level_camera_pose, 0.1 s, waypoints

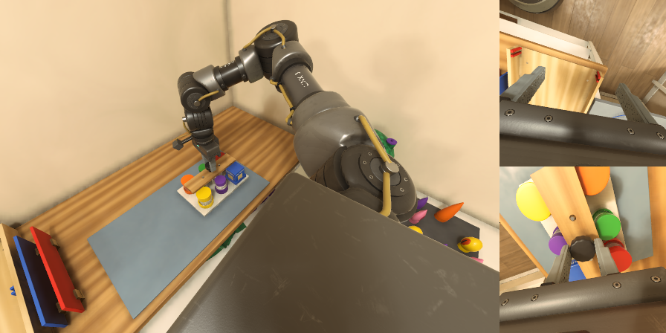R -149 524 485, 0 100 0, -64 0 77, 36. L -508 377 -299, 0 100 0, -58 0 -81, 110. Base. Head -54 48. Camera 1458, 0 74 67, 100 0 0
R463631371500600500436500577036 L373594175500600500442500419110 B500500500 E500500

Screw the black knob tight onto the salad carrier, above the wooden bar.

R463631371500600500480500598028 E504500
